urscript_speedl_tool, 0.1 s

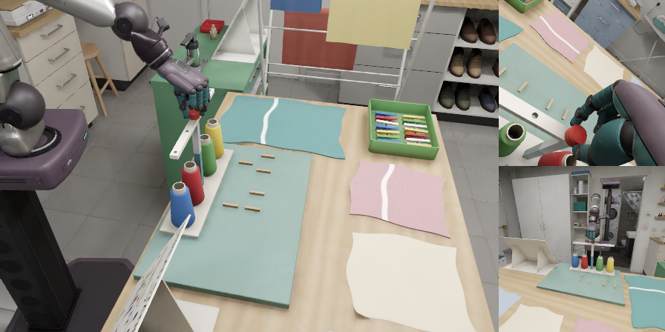R -123 498 827, 2 100 -1, 98 -2 -21, 7, tips 6 30 125, 23 60 126, 7 45 69, -10 42 62, -22 41 56. Base. Camera 1637, 1 62 78, 100 -1 0

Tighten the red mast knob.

speedl(in_tool([0.000, 0.000, 0.000, 0.00, 0.00, 0.00]), a=5)
rq_move(254)
set_thumb([0.012, 0.012, -0.009])
set_index([-0.014, 0.007, -0.006])
set_middle([0.000, 0.000, 0.000])
set_ring([0.000, 0.000, 0.000])
set_little([0.000, 0.000, 0.000])
set_base([0.000, 0.000, 0.00])
